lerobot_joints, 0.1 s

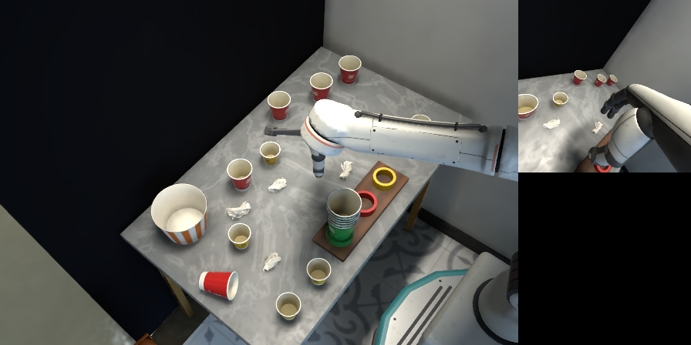R joints -20 3 98 -64 90 64, 586 54 208, 1 1 -100, 48 -88 0, 82, tips 21 15 177, 34 119 178, 9 119 178, -14 57 93, -30 55 84. Torso joints 234. Base. Camera 178 628 1152, 42 -38 -82, -74 -67 -7
{"j1.pos": -19.9, "j2.pos": 2.9, "j3.pos": 97.9, "j4.pos": -64.3, "j5.pos": 90.1, "j6.pos": 63.6, "grip.pos": 61, "thumb_x.pos": 21.4, "thumb_y.pos": 15.3, "thumb_z.pos": 177.2, "index_x.pos": 33.6, "index_y.pos": 119.2, "index_z.pos": 178.2, "middle_x.pos": 9.2, "middle_y.pos": 118.9, "middle_z.pos": 177.8, "ring_x.pos": -14.4, "ring_y.pos": 57.2, "ring_z.pos": 92.8, "little_x.pos": -30.4, "little_y.pos": 55.4, "little_z.pos": 84.2, "t1.pos": 234.5, "forward.pos": 0.0, "left.pos": 0.0, "turn_left.pos": 0.0}

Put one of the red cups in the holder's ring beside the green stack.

{"j1.pos": -15.5, "j2.pos": 8.3, "j3.pos": 93.5, "j4.pos": -62.7, "j5.pos": 84.0, "j6.pos": 62.8, "grip.pos": 61, "thumb_x.pos": 21.4, "thumb_y.pos": 14.2, "thumb_z.pos": 177.1, "index_x.pos": 33.6, "index_y.pos": 118.9, "index_z.pos": 178.2, "middle_x.pos": 9.2, "middle_y.pos": 118.8, "middle_z.pos": 177.8, "ring_x.pos": -14.3, "ring_y.pos": 57.4, "ring_z.pos": 93.8, "little_x.pos": -30.1, "little_y.pos": 55.4, "little_z.pos": 85.2, "t1.pos": 234.5, "forward.pos": 0.0, "left.pos": -0.1, "turn_left.pos": 0.0}
